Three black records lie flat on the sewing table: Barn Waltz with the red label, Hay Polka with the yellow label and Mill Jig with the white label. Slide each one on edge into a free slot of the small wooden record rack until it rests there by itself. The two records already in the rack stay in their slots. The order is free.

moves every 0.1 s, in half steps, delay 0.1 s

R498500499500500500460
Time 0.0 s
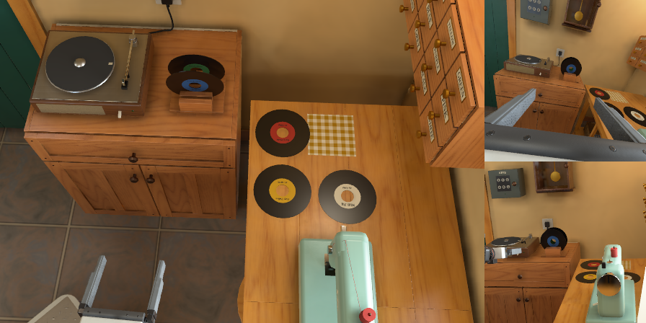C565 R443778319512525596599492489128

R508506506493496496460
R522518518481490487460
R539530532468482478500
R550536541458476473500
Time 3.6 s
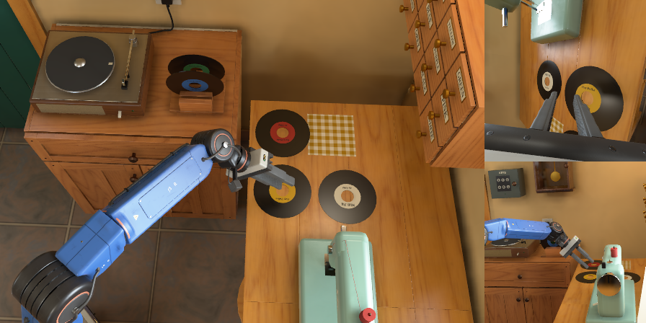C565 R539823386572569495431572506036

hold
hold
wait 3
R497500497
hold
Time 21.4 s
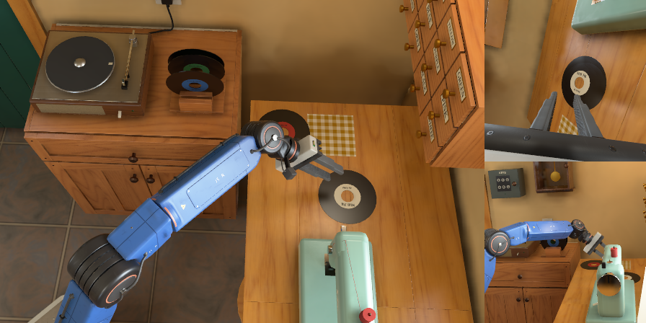C565 R575820390576565494435576494036

R551530470511508501500
R524516484506504500500
R506504494
hold
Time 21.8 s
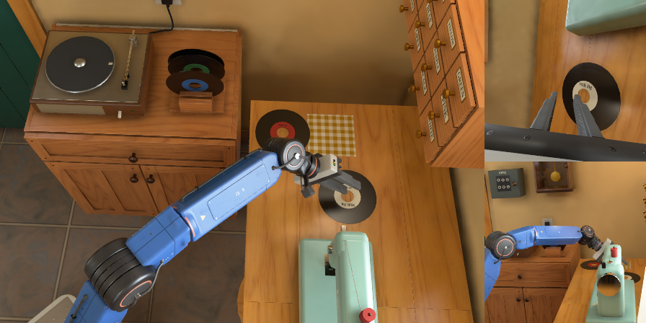C565 R586827383575566495434575504036

hold
hold
R498498501
R501510502
R507530502
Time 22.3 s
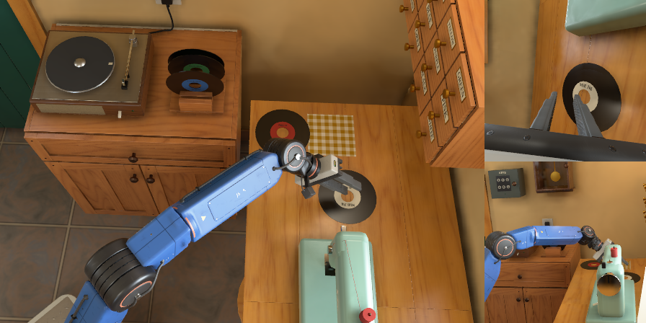C565 R586826383575566495434575504036

R509544503
R511546503
R507538504
R502530501
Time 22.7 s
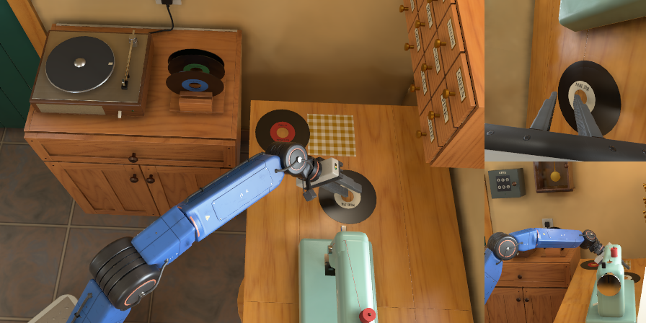C565 R588834384575566495434575504036

R490516501
R475506501
R455506503
R431504506
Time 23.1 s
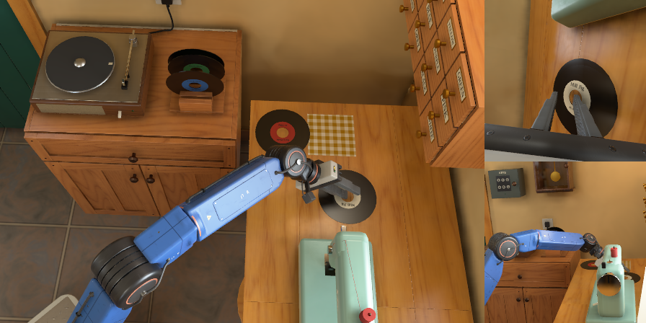C565 R587837384576565495435576505034

R417506509499500504500
R411506508
R409506509500498506500
R407506510
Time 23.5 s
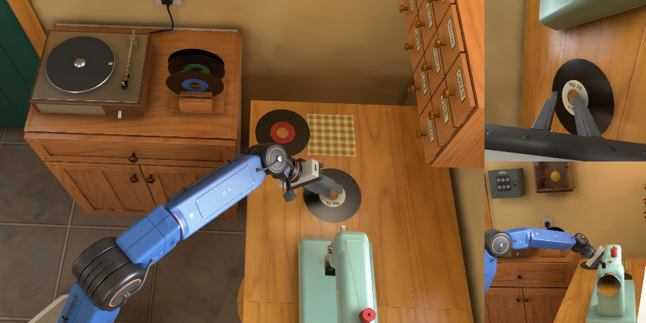C565 R573837386575566495434575505034

R406506508499500504500
R406506508499500504500
R406506508499500504500
R409506509499500504500
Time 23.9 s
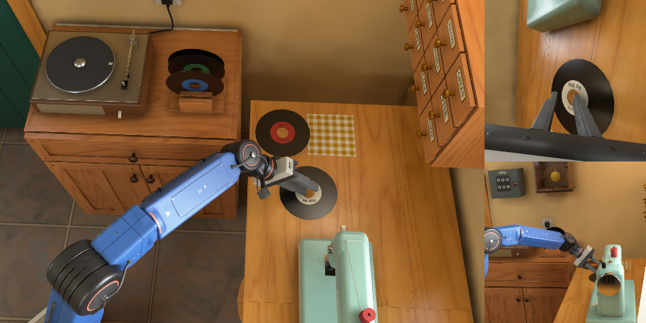C565 R555837388574567496433574505035

R407506510499500504500
R408506507500500506500
R410506507
R414506507499500504500
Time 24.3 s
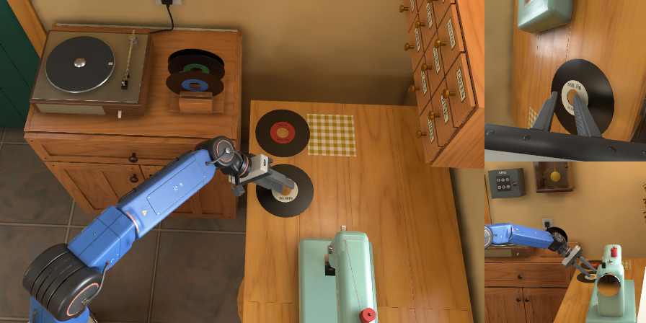C565 R538838390573569496432573504035

R426506506499500504500
R445506504
R461496503
R473480502498500499500
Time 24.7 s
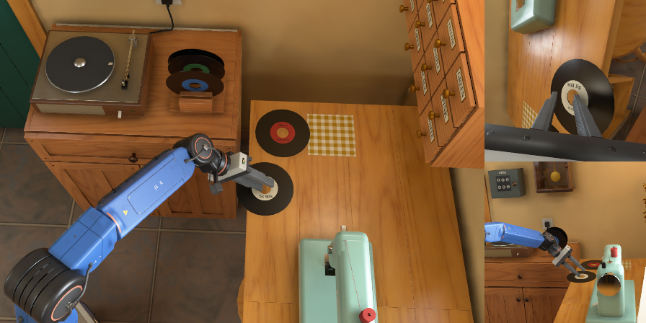C565 R524838391572570496431572505035

R461470502499500490500
R426476504500500479500
R395488505499500471500
R385498506498500467500
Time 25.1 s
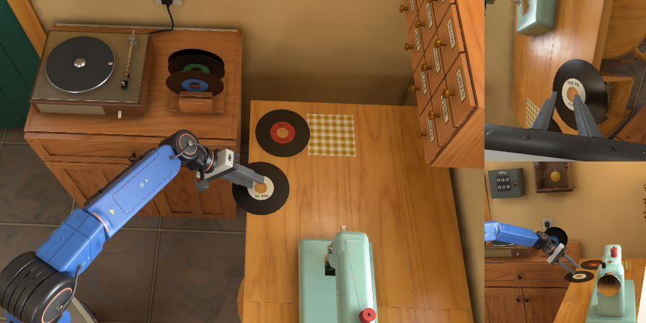C565 R515834392576565496435576504036

R407512503498500465500
R444538502497500463500
R490550501497500470500
R527542500499500482500
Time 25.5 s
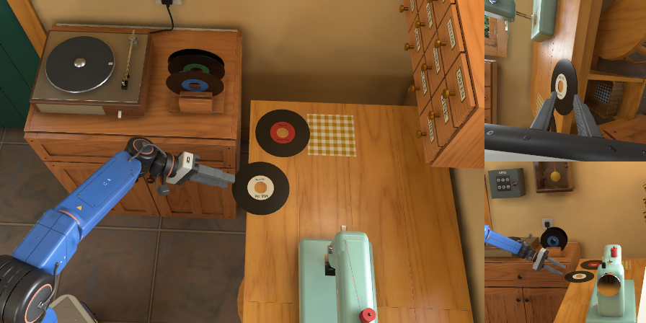C565 R497836393589544495456590503036

R547524496
R550518493
R536512495
R520506498
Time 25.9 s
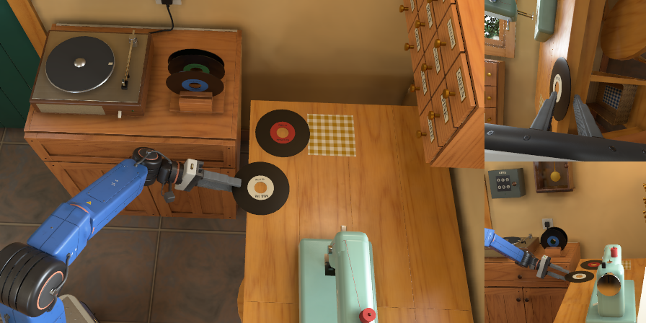C565 R504843392593537494463593502036

hold
R498500499
R498500499
R498500499500500500464
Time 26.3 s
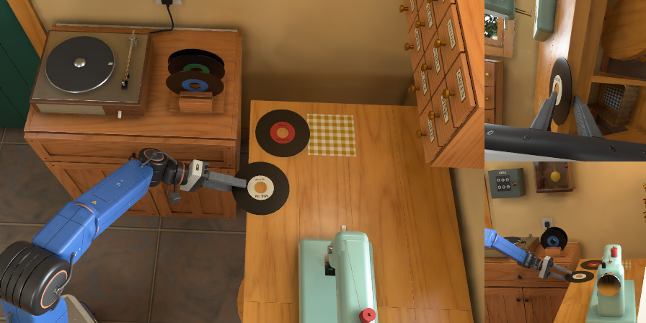C565 R506844392593537494463593502036

hold
hold
hold
hold
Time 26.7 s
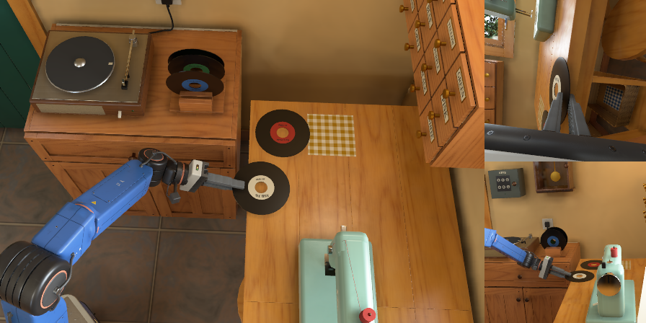C565 R506843392593537494463593502012

hold
R500500500
R500480500
R498456501
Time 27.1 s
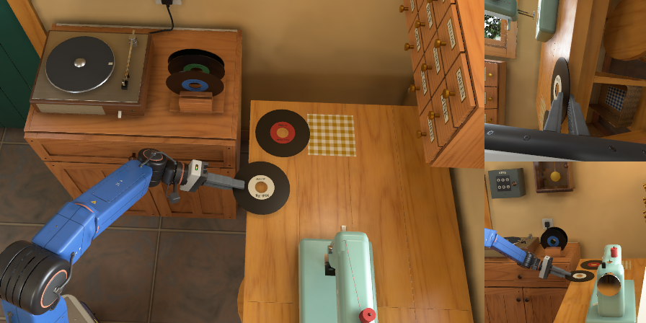C565 R507842392593535494465594502011

R497436503499498504500
R495426510495498504500
R493418531489494504500
R489414554480492504500
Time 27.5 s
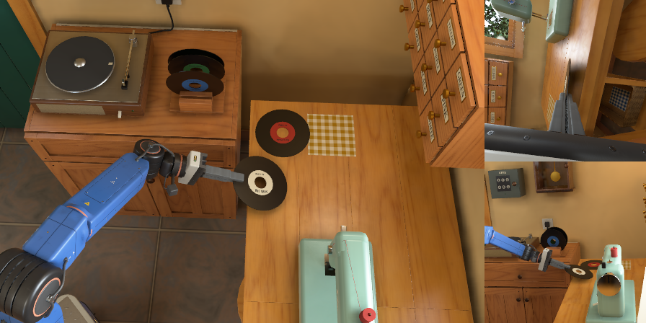C565 R506829394593535494465593500001

R486408569475490499500
R484410578472488498500
R483410582470486497500
R485410582470486497500
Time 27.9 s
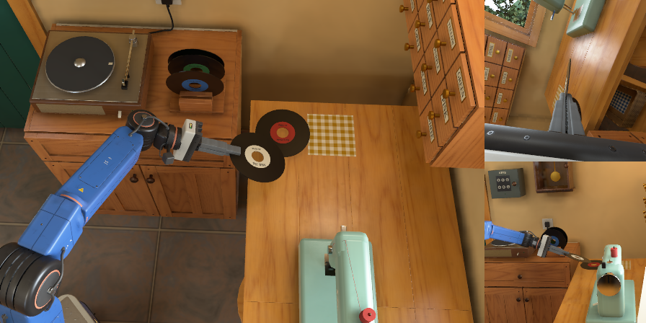C565 R504811408593535495464591480001

R483412582470486497500
R481412581470486497500
R479412582465484496500
R477416582463484497500
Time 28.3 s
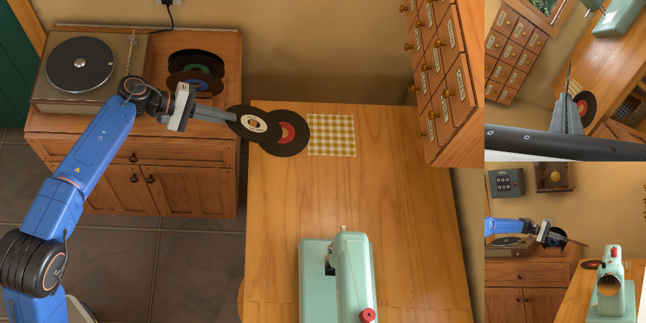C565 R500793425594533496468585458001

R476424578464484498500
R472432573464482498500
R470440566463482501500
R470450559461482502500
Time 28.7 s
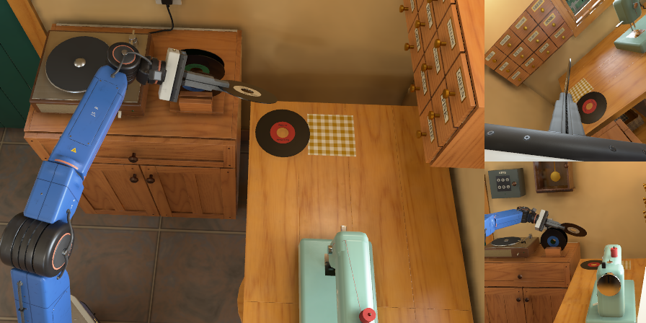C565 R495778441594533499474571434001

R468458554461484503500
R467468548463484503500
R465476542464484505500
R461480537462484505500
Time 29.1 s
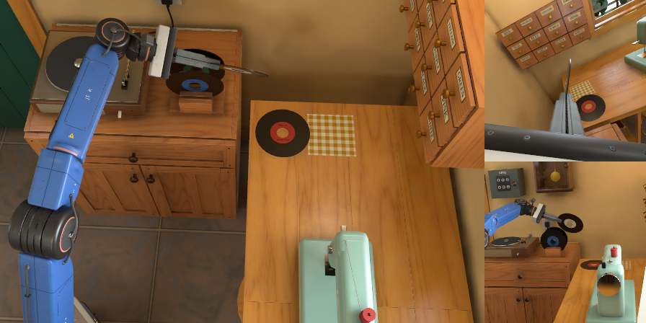C565 R489771452593536500481549415001

R457486536462484507500
R450494536463484509500
R437502534466484512500
R424514534469484516500
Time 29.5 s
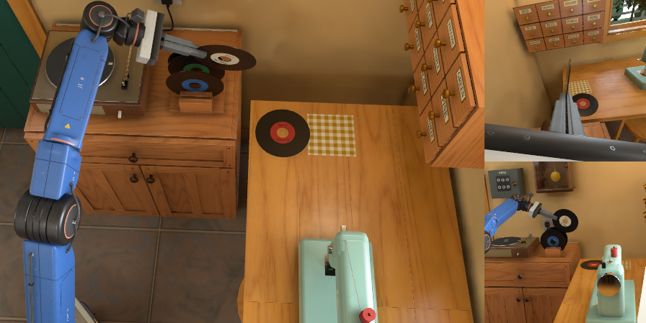C565 R480768460591542500489524404001

R416528526479486519500
R410542519488490522500
R412550512494496523500
R413554510499498523500
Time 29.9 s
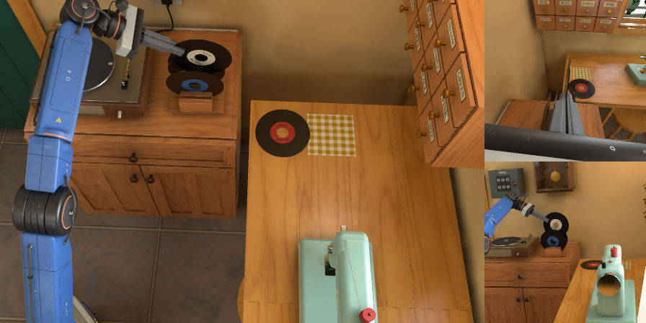C565 R463775465584554502495510401001

R425548506500498521500
R438536502501498518500
R465522500
R487510498
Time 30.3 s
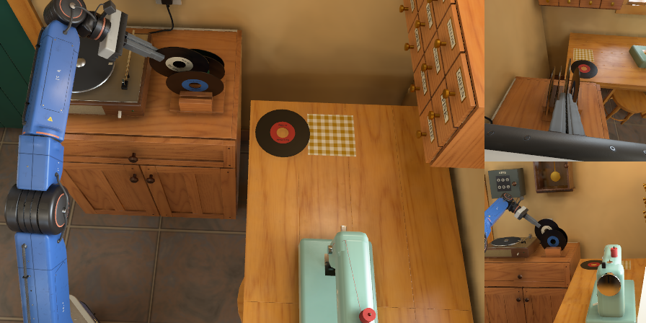C565 R448784467576565502495509401001

hold
hold
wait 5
R511508496
R520518496502500499500
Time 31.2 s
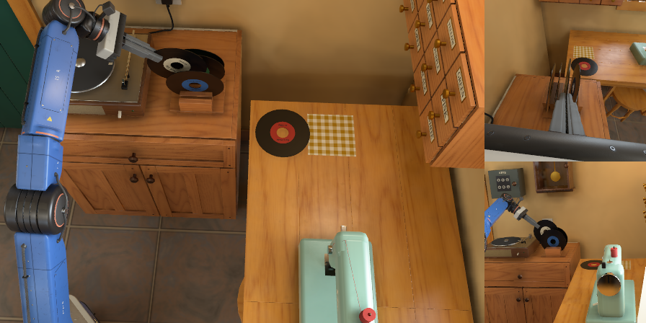C565 R448784467576565502495509401001

R526528496
R526528496
R532532496
R534534496
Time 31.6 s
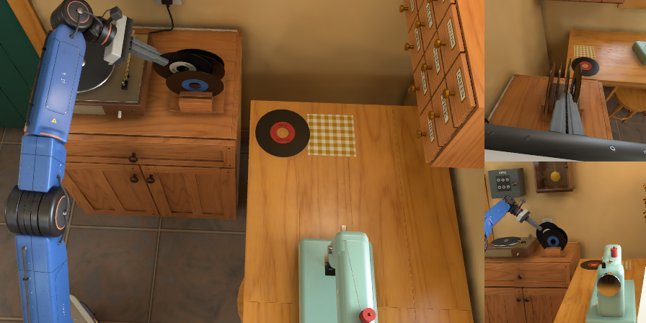C565 R452789467576565503495510401001

R529536498
R522536497
R514532498
R508526498
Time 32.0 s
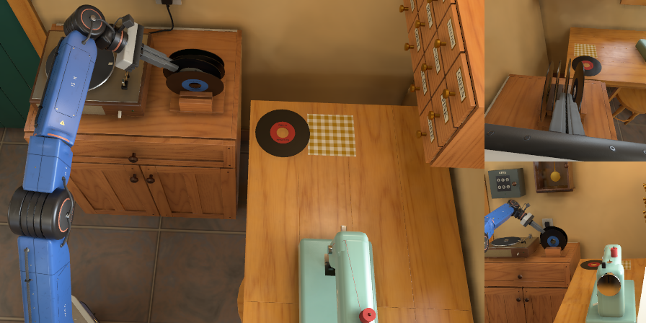C565 R458796467576565503495510401001

R499516498
hold
R499506498
hold
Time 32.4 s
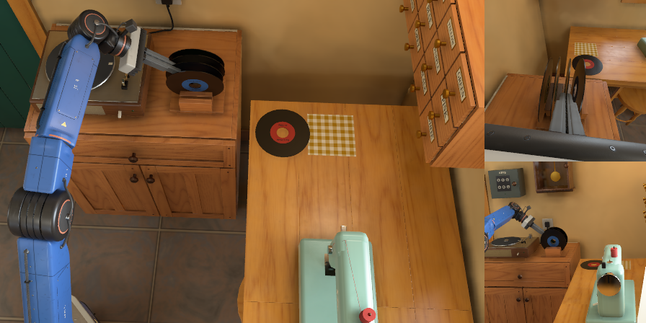C565 R459799467576565503495510401001

hold
R499506498501500502512
hold
hold
hold
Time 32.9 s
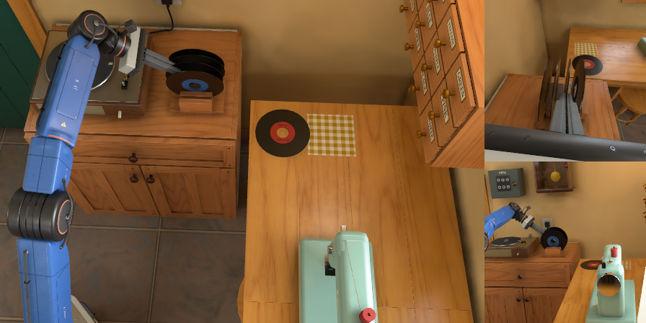C565 R459799467576565503495511401001

hold
hold
R494494495
R487488491
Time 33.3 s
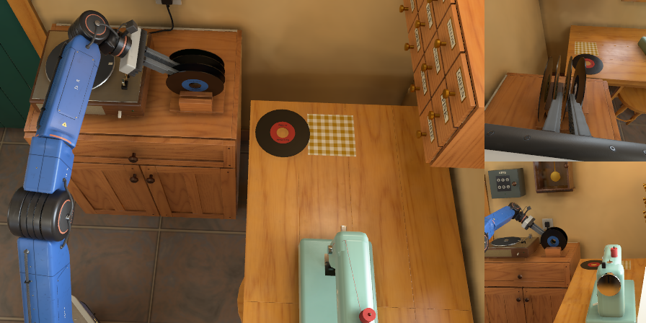C565 R459800467576565503495510401013

R470472490
R451454492
R444446494
R446448495
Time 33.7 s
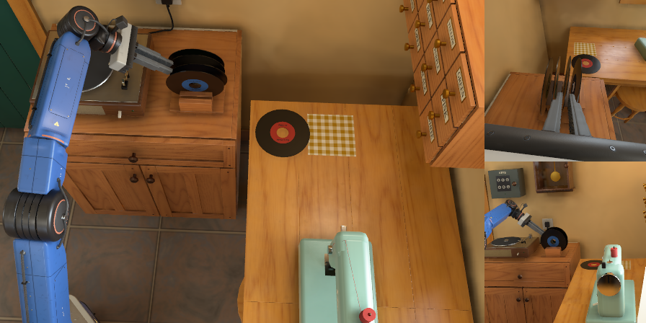C565 R452794467576565503495510401013

R463464497
hold
R497498497
hold
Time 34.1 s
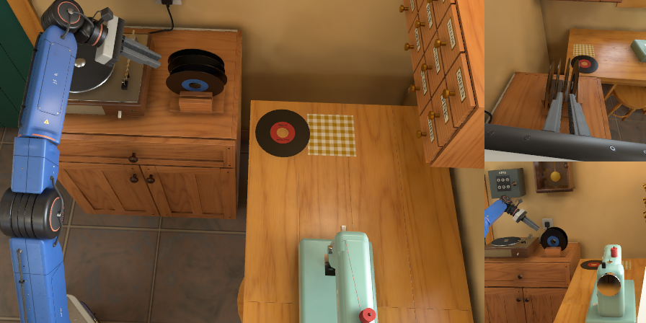C565 R446788466576565503495510401013

R499498496
hold
hold
R515490481504506505540
R533478463509514510540
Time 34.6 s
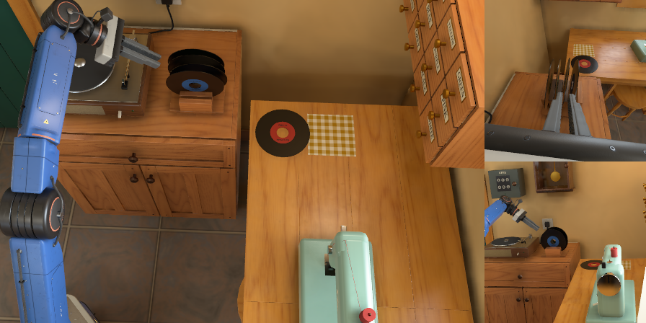C565 R446788466576565503495510401013

R551470447515520516540
R558472445520522519540
R565478445521524521540
R567484446521524521535
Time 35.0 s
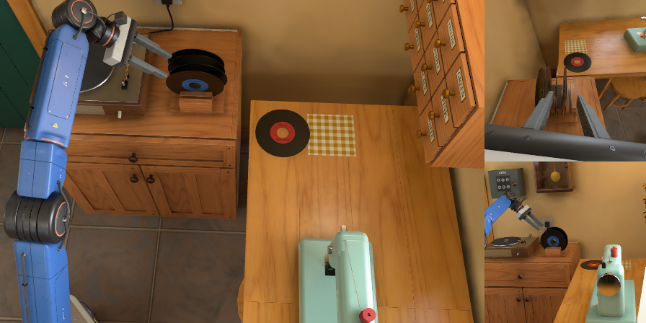C565 R455783458569572501482518403053

R569494452522526523500
R569498454522526523500
R570508462522526523500
R571514466521524521500
